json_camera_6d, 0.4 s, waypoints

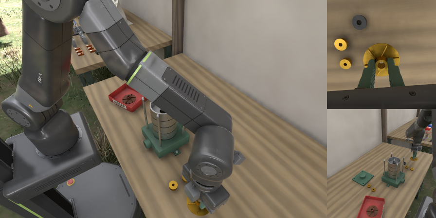R 98 243 493, 4 72 70, 52 58 -63, 21. Camera 604, -4 -72 -70
{"arm": {"position": [0.098, 0.243, 0.493], "rotation": [0.852, -0.389, 0.351, 0.522, 0.579, -0.627], "gripper": 0.021}}

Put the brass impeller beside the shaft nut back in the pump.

{"arm": {"position": [0.077, 0.131, 0.449], "rotation": [0.852, -0.389, 0.351, 0.523, 0.580, -0.625], "gripper": 0.001}}
